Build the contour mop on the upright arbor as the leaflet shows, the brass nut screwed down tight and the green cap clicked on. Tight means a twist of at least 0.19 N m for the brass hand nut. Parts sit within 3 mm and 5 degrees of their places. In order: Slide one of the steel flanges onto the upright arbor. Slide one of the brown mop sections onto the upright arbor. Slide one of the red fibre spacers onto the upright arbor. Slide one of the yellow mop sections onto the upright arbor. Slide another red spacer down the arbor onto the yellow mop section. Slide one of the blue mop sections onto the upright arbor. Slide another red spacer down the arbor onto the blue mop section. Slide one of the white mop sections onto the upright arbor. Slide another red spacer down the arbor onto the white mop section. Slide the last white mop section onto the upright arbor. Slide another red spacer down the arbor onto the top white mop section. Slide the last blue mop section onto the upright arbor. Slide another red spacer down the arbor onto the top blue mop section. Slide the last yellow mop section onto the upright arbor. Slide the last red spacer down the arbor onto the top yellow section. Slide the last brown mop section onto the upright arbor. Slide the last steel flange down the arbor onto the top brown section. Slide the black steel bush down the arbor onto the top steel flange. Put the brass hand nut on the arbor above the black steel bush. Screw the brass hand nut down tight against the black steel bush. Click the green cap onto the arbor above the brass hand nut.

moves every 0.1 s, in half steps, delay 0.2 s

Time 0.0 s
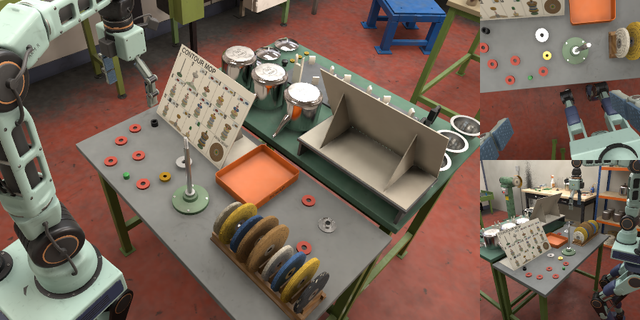C546 R436652459500600500579500438138e408585376

hold
R500496500
R500484500e500484500
R500468500e500466500
R500456500e500456500
R500448500e500458500
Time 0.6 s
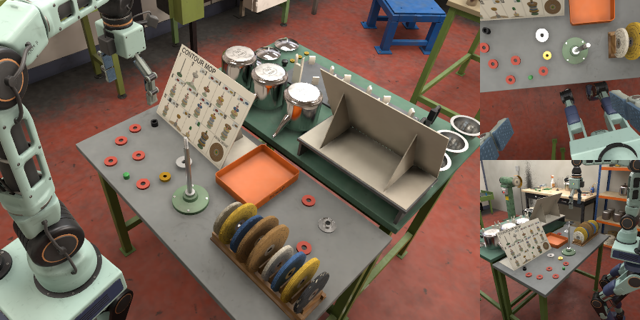C546 R436649459500600500579500438138e408584376

R500450500e500460500
R500460500e500460500
R500462500e500460500
R500460500e500460500
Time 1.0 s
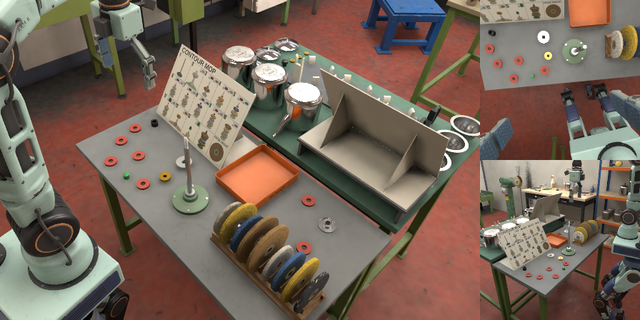C546 R436638459500600500579500438138e408575376

R500462500e500460500
R500462500e500460500
R500466500e500460500
R500474500e500462500
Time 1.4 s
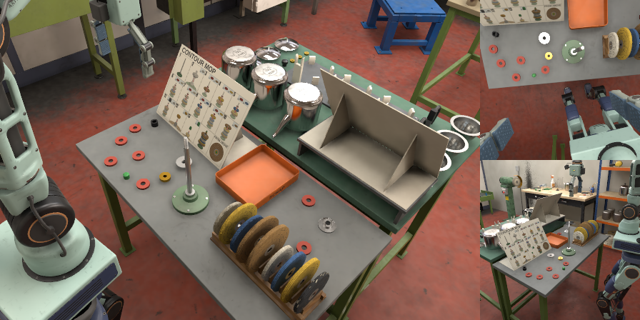C546 R436630459500600500579500438138e408566376

hold
hold
hold
hold
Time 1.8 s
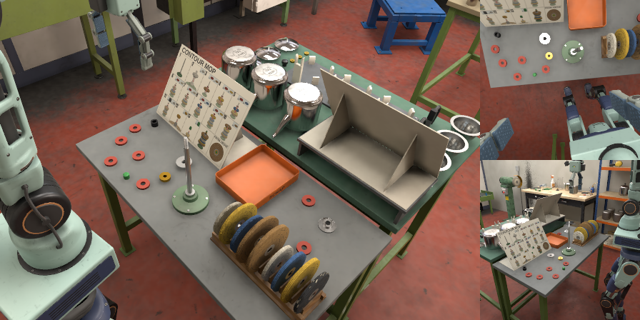C546 R436626459500600500579500438138e408559376

hold
B499499500
B492494500
B480486500
B469478500
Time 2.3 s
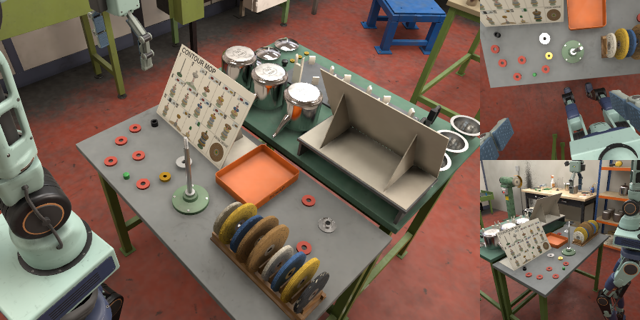C546 R436626458500600500579500438138e408559375

B463474500
B463474500
B471480499
B482487499
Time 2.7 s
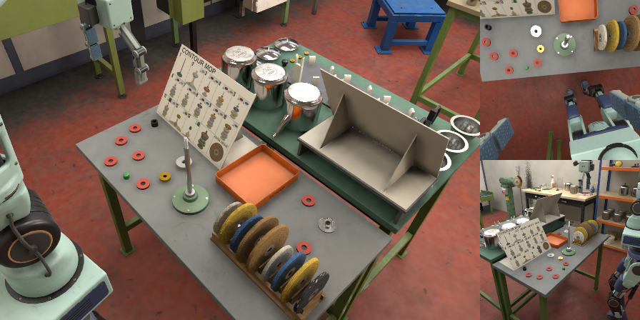C546 R435625441500600500579500438138e408559361

hold
hold
hold
hold
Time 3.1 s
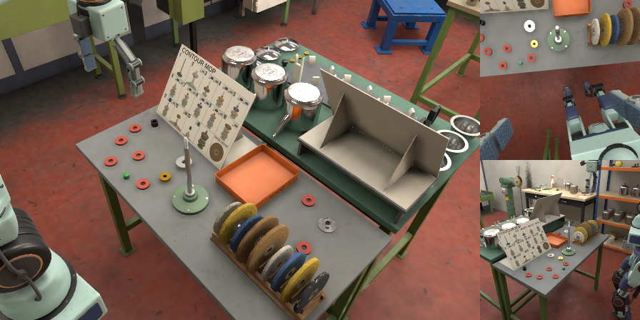C546 R435625433500600501579501438138e407559350

hold
hold
hold
R504518509502502498460
R507540523503506495460
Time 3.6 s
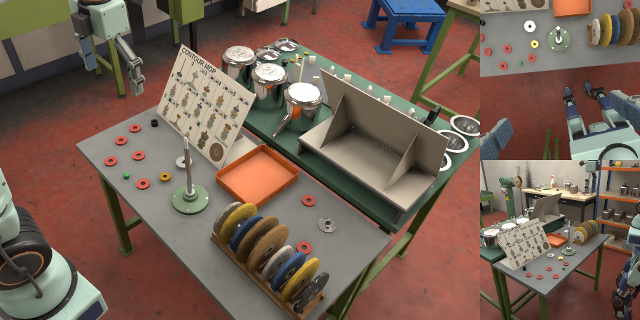C546 R435626434500600500579500438138e407559351

R512562538504512491460
R516578548506516489460
R517588552507516486460
R517590552509518486470
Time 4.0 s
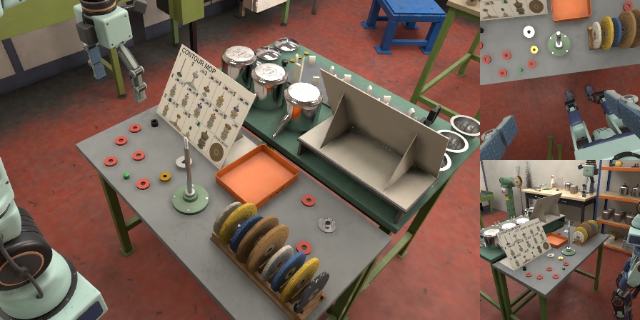C546 R436632437502600501576499435128e410559353

R515592554509518486500
R518592556509518484500
R518592556509518484500
R517590554511518485500
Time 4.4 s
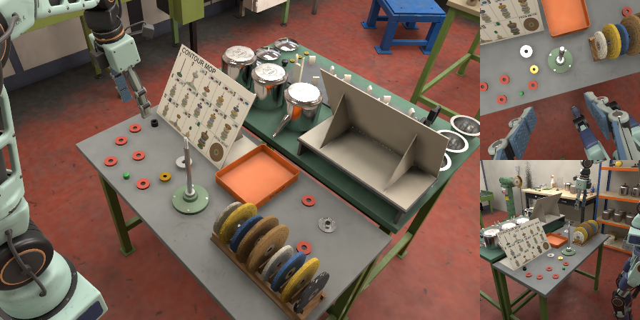C546 R440651448513599505567495426078e417562363

R517592552511518485500
R517592554509518484500
R518592556509518484500
R518592556509518484500
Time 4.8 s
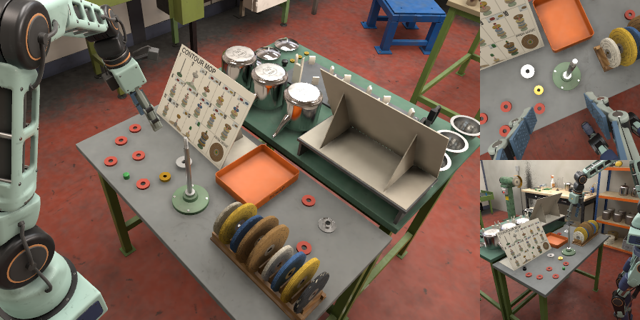C546 R444673462526596508553492416078e424567378

R518590556511518483500e501556584
R518592556511518485500
R519592553509518486500
R520592555509518484500
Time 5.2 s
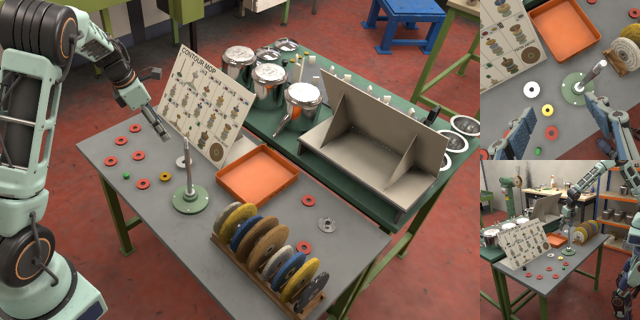C546 R448694474538592508540492409078e425578397

R520592555509518484500
R520592555511518483500
R520590555511518483500
R520590555509518484500
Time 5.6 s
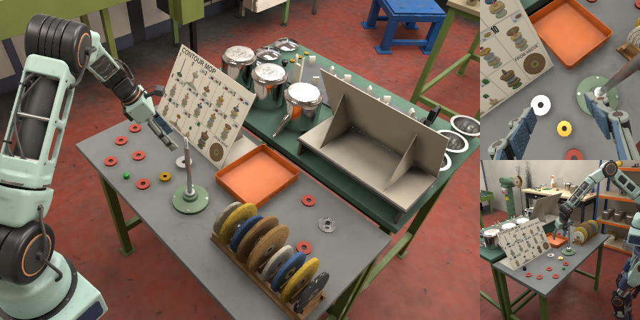C546 R452711484548588507527493404078e422596415

R518588549509518484500
R517586541509516486500e482614542
R510566529508510490500
R507546513507506492500
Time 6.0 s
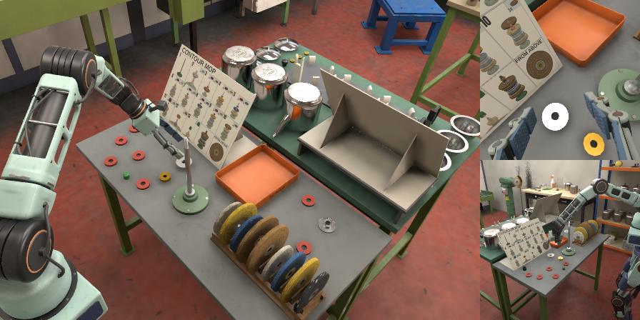C546 R456731496558581504512496401078e415620429

R503520505
R500506502502500498500
hold
hold
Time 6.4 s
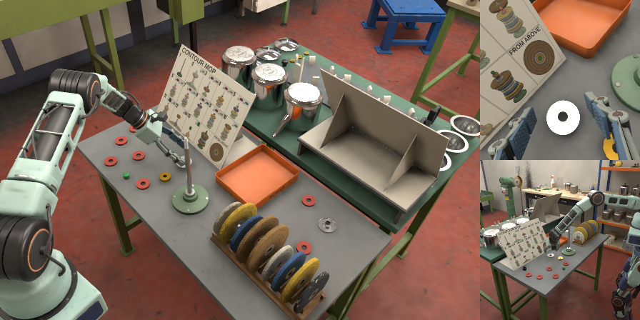C546 R457745501564577502504500400078e413633433

hold
hold
R500520500
R502538502
R500542502
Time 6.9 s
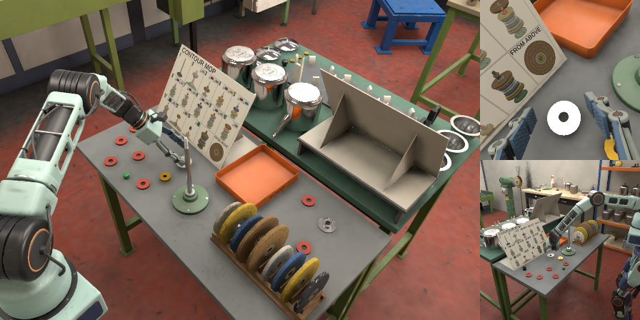C546 R458745501564576503504500400078e413633433

R500534502
R500520500
hold
hold
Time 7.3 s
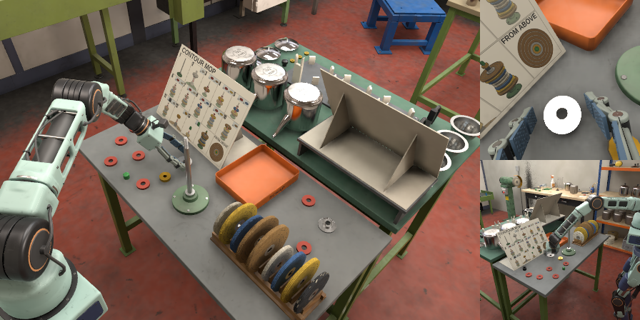C546 R458752501565576502504500400078e413641434

hold
hold
R500500500500500500471
hold
hold
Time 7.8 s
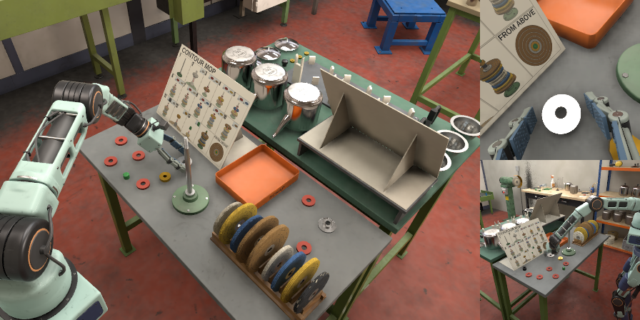C546 R458753501564576503504500400078e413641434

hold
hold
hold
hold
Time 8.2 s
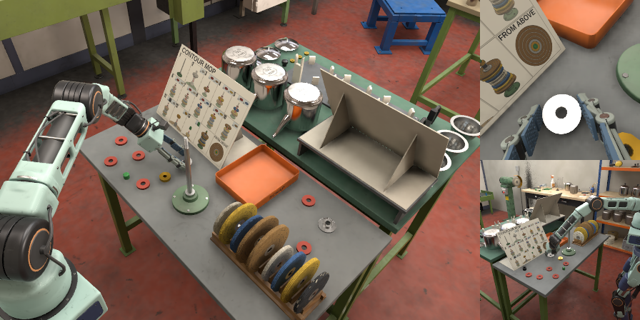C546 R458753501565576503504500400057e413641434

hold
R500488500500500500490
R500466500
R499436496
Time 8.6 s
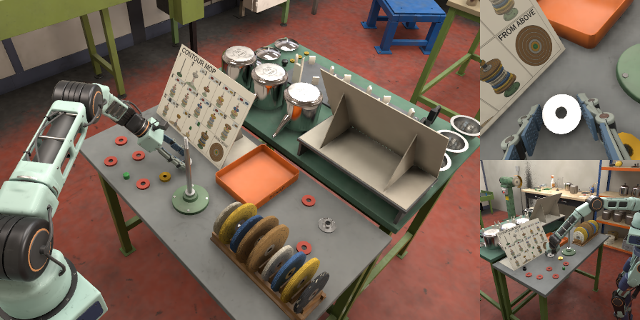C546 R458753501565576503504500400056e413641434

R500414488
R502398479e512406477
R506394468498502500500e514402469
R507394464
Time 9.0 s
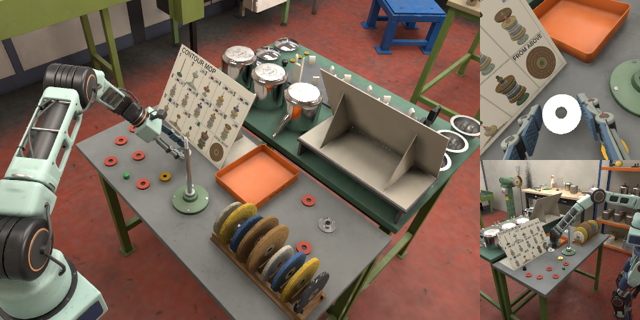C546 R458738499564576504505500400056e412629432

R504394460
R504394460
R506396458
R508396458
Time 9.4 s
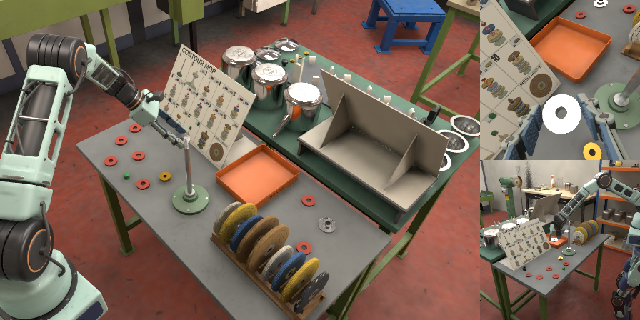C546 R459715491564577503505500400056e414607424

R509396455
R510400449e509430437
R513406442498502498500
R519422433
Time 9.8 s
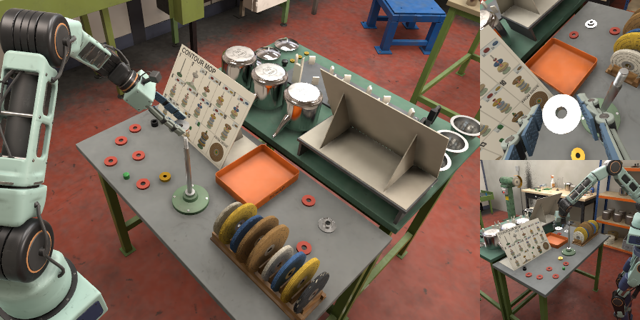C546 R460693482564577503505500400056e414589411

R524444419
R527470423500502500500
R519494443
R509506465
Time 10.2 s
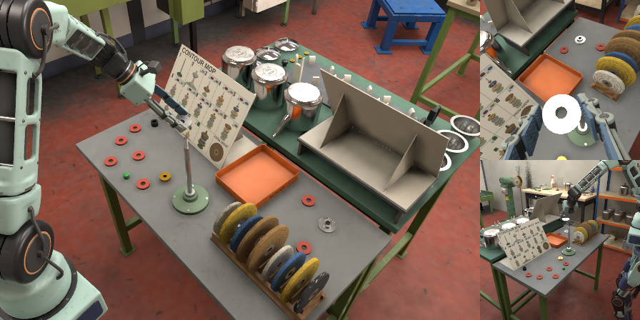C546 R465678466565576503504500400056e415575395

R503506485
hold
hold
hold
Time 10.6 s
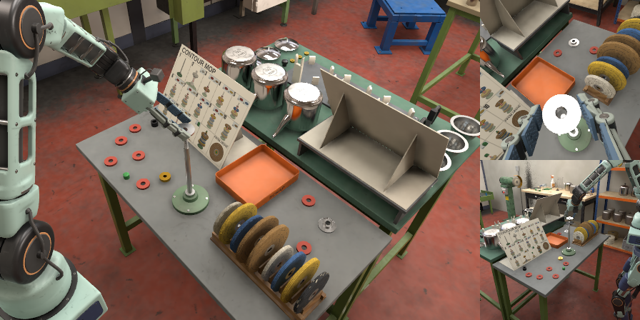C546 R467679460564576502504500400056e415571389

hold
R500512502
R501526504
R500536502
R500540500
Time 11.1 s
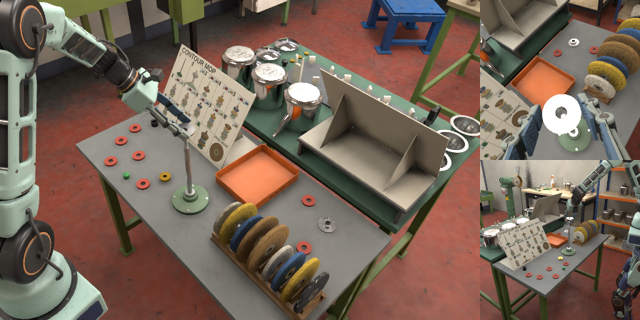C546 R467680460564576502504500400056e415572390

R500542498
R500544498
R500548500
R498552500
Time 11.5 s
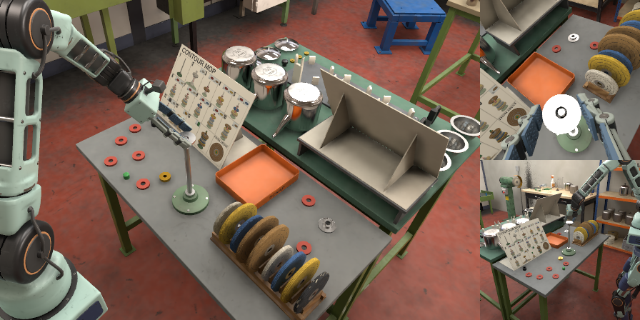C546 R467688460565576502503500400056e416575395

R498562500
R500570500500498502500
R498574500
R498574500e505542542
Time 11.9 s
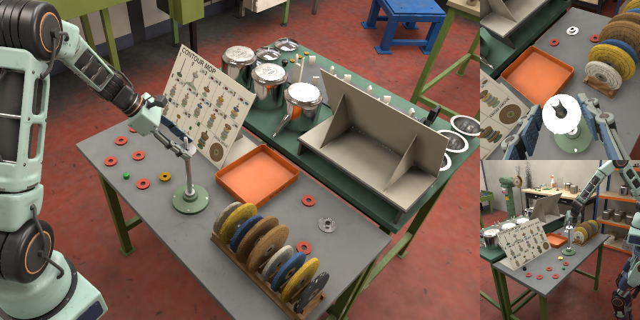C546 R467698460565576502503500400056e416581402

R498572498e504544540
R500576498
R500574500
R498572500
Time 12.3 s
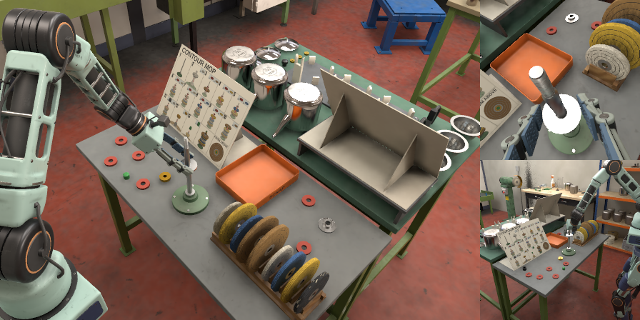C546 R467715460564576502504499400056e416590411

R498570498
R498566498
R498554498
R500538498
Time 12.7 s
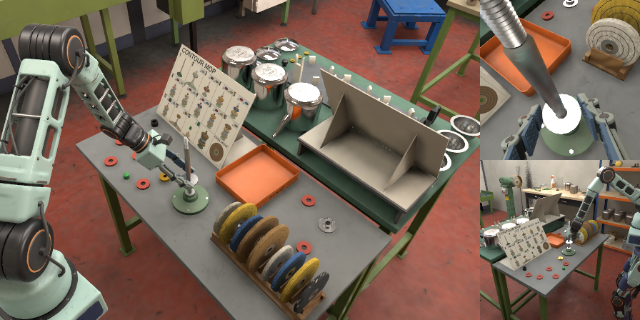C546 R467733460564577502504500400056e415601420

R498518500
hold
hold
R500498498500500500517
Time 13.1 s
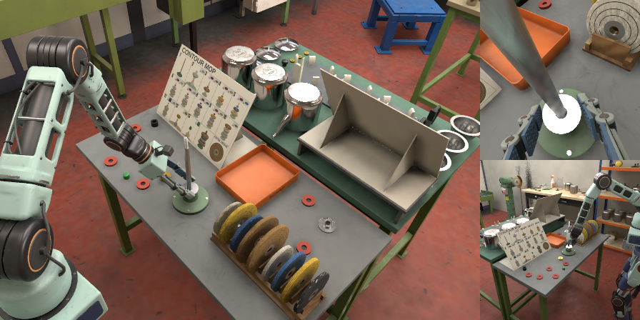C546 R467742460564576502504500400056e414608424

hold
hold
hold
R498498500
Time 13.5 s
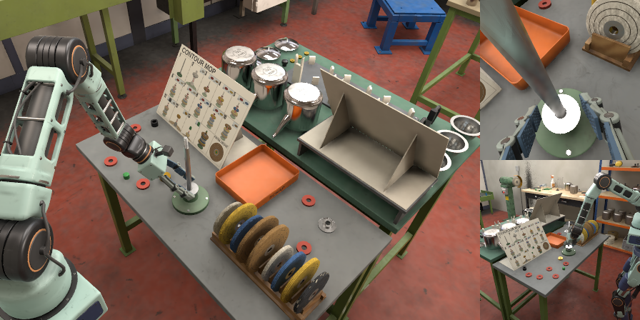C546 R467742460564577503504500400070e414608424

R486488501
R471474498
R461464490497496505500
R461460478494490509460
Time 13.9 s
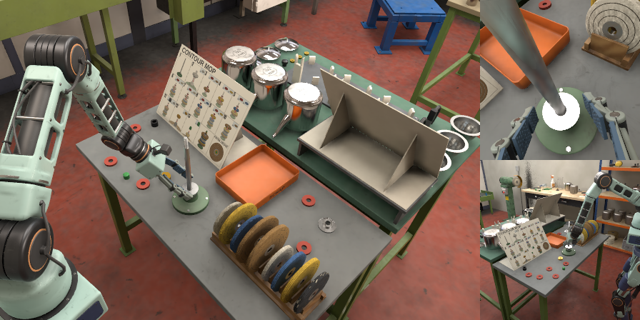C546 R466741460564577503504500400073e413607424

R470456453490484512460e515434454
R483454428487480517460
R514454418486480519461
R539456422486480519500
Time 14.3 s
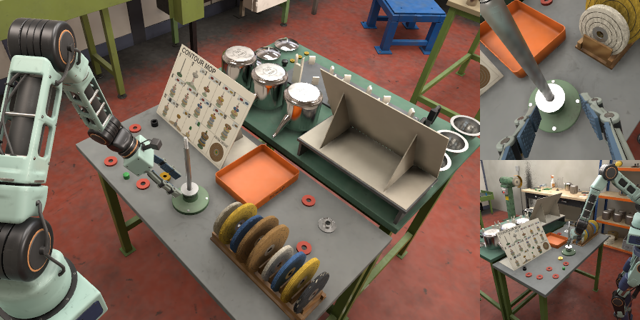C546 R457731453558581504514495401058e413596417

R561458430487482517500
R573460440489484515500
R580464445489484515500
R581466446491484514500
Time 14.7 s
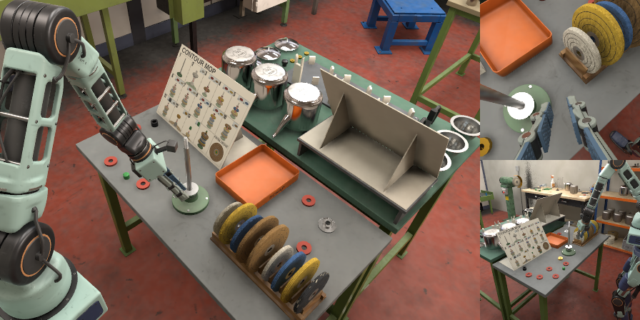C546 R466721437546588504529489405025e423581401

R581470446493484514500
R581472446494484511500
R582474444498482511500
R582478442500480510500
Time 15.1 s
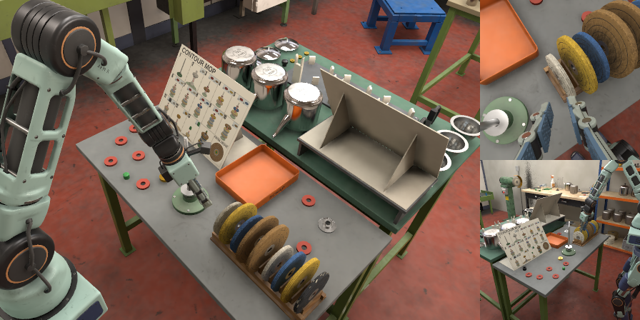C546 R484714425536593504542487410025e435574385

R580482441502480510500
R579488437504480509500
R575492437506480509500
R568494443506480509500e559522400
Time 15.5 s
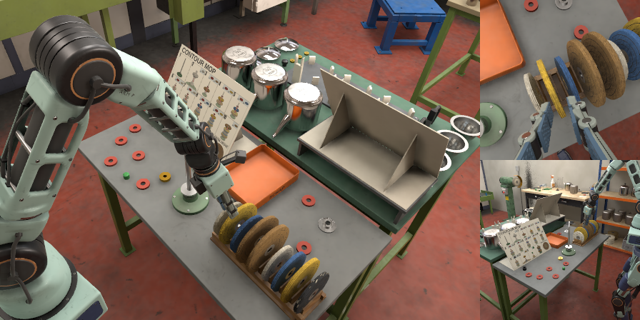C546 R501710412528596509555492417025e448572367

R549502459506484507500e546524419
R528506478505488503500
R511506494502492502500
hold
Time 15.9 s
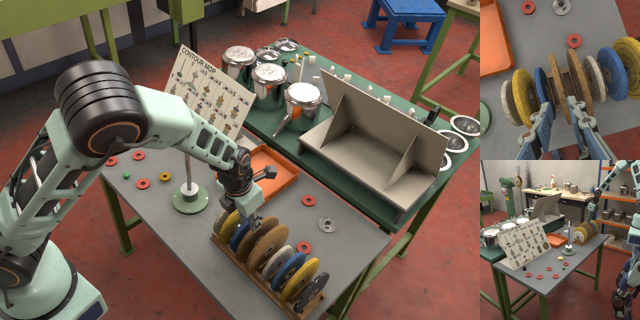C546 R514709402520597516566499425025e459576347

hold
hold
R505502503
R509508506
R509516506
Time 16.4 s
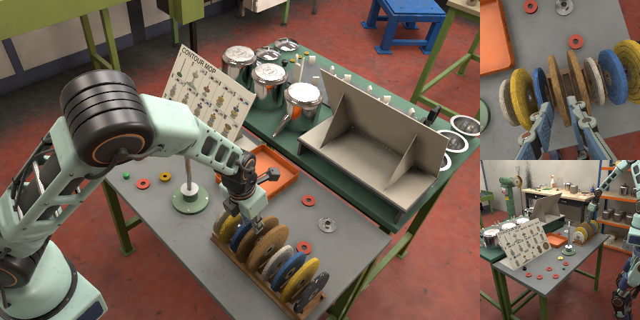C546 R515710401519597517568500426025e461578345

R507520505
R505524505
R505524505
R505514503
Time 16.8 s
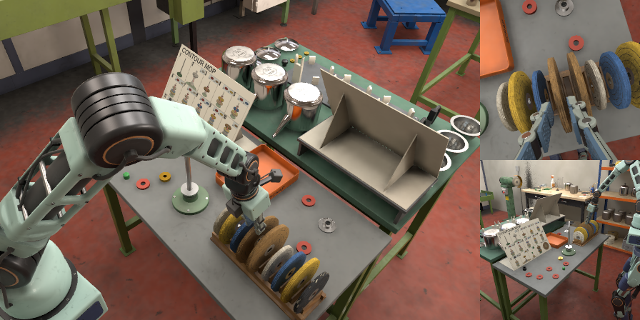C546 R516713403519597517567500426025e464580346

R502506500
hold
R498500500
R498500500500500500475
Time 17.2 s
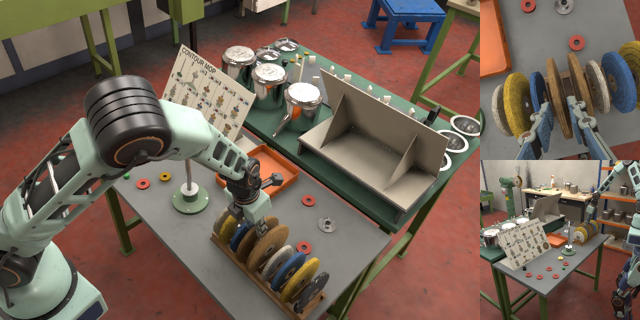C546 R517716403519597517567500426025e466582348

R500500500
hold
hold
hold
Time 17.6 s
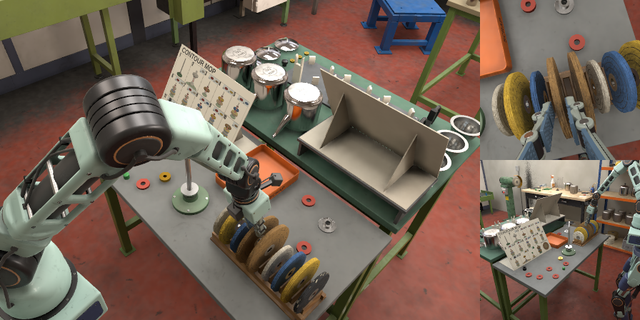C546 R517716403519597517567500426021e466582348

hold
R500496500
R500478500
R500456500
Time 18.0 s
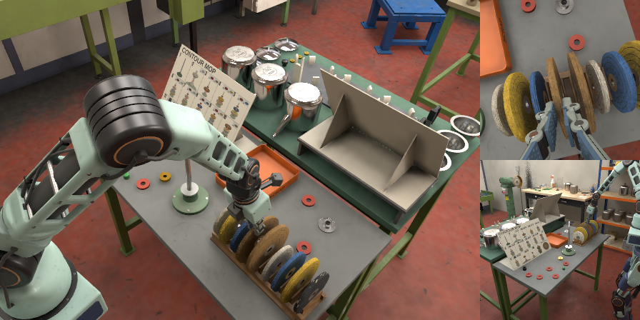C546 R517716403519597517567500426011e466582348

R500432500
R500414500500500498500
R491416506496498491500
R481426516490494482500
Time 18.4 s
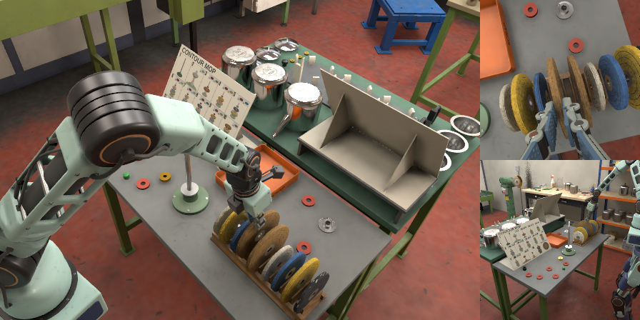C546 R517710403519597517567500426011e462578345

R469440527485492475500
R462450532482492473500e424464546
R456458536482490471500e431474543
R452466536482490471500
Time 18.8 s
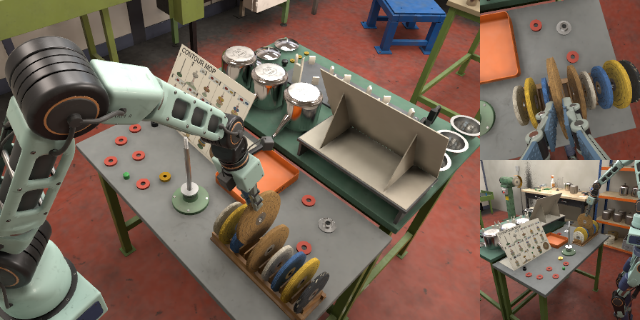C546 R514692405528595513569490428011e446568349

R447476542482490471500
R446482544482490471500
R444488546484490471500
R441490549484488471500
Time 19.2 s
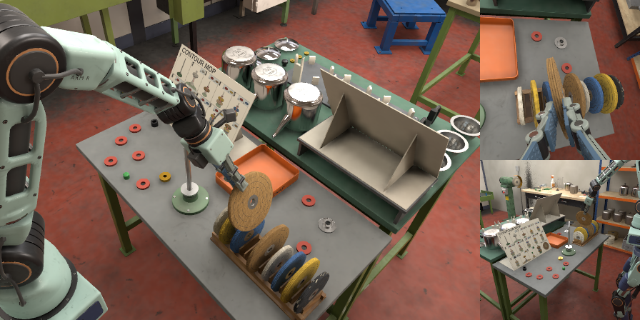C546 R503683414550586502568461438011e433564358

R437492552484488471500
R436496554484490471500
R437498552482490471500e514532577
R437496552482488471500e511538583
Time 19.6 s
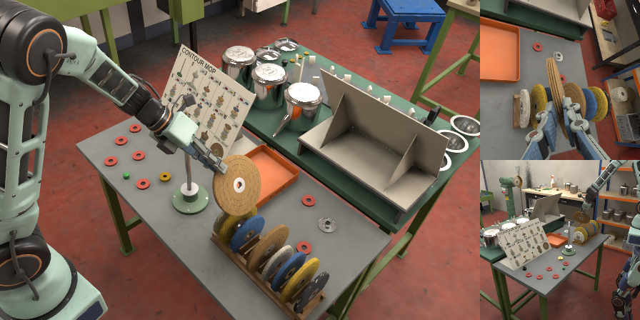C546 R490681425569572496561439450011e431566369

R439498549484488471500e499542586
R438500548484488471500
R442500547483490469500
R444500544481490469500
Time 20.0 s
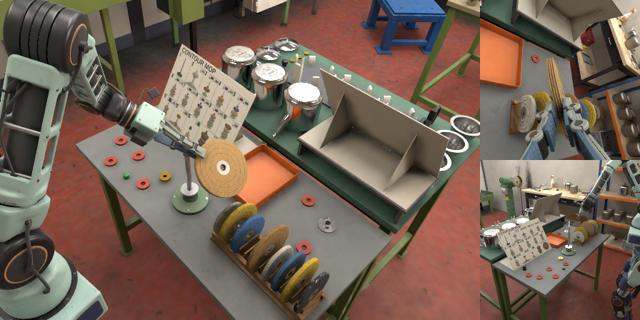C546 R476680436584554494549421464011e432574387

R446502544482488471500
R448504544484488471500
R447502542484488471500
R448502544481488469500e431558559
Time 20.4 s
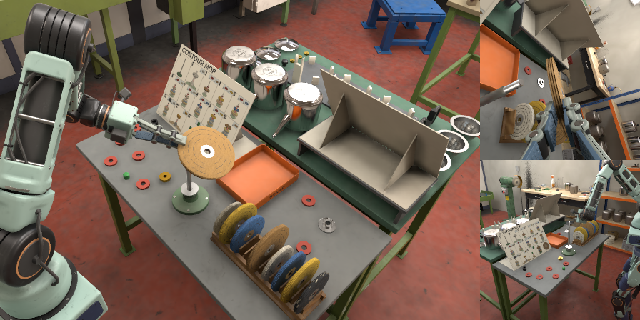C546 R463680446594533495532407479011e426586406

R451506539484490471500e420554549
R456508534485490475500e420550539
R470512523488492480500e442540526
R480512514493494485500e459532519
